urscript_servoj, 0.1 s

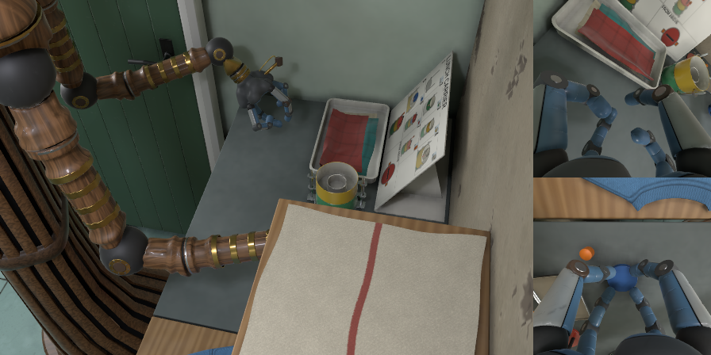R joints 72 14 -56 92 12 -100 -120, 553 -474 836, 0 0 -100, -26 96 0, 43, tips 0 -29 177, 32 -1 178, 0 33 177, -32 0 178. L joints -30 -5 27 107 27 -68 138, 651 114 906, 52 -42 -74, 53 -52 67, 28, tips 0 20 172, 34 0 132, 0 -27 179, -34 0 132. Torso joints 541. Base. Camera 323 -1169 2155, 13 65 -75, 96 -27 -6
servoj([1.2583, 0.2508, -0.9760, 1.6009, 0.2088, -1.7394, -2.1002]) # right
rq_move(199) # right
set_thumb([0.000, -0.029, 0.177]) # right
set_index([0.032, -0.001, 0.178]) # right
set_middle([0.000, 0.033, 0.177]) # right
set_ring([-0.032, 0.000, 0.178]) # right
servoj([-0.5257, -0.0837, 0.4731, 1.8591, 0.4719, -1.1792, 2.4074]) # left
rq_move(219) # left
set_thumb([0.000, 0.020, 0.172]) # left
set_index([0.034, 0.000, 0.132]) # left
set_middle([0.000, -0.027, 0.179]) # left
set_ring([-0.034, 0.000, 0.132]) # left
set_torso([0.541])
set_base([0.000, 0.000, 0.0000])

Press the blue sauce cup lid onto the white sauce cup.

servoj([1.2575, 0.2525, -0.9749, 1.6061, 0.2096, -1.7459, -2.0995]) # right
rq_move(205) # right
set_thumb([0.000, -0.028, 0.177]) # right
set_index([0.027, 0.000, 0.176]) # right
set_middle([0.000, 0.029, 0.176]) # right
set_ring([-0.026, 0.000, 0.176]) # right
rq_move(220) # left
set_thumb([0.000, 0.019, 0.171]) # left
set_middle([0.000, -0.027, 0.180]) # left
set_ring([-0.035, 0.000, 0.132]) # left
set_base([0.000, 0.000, 0.0005])
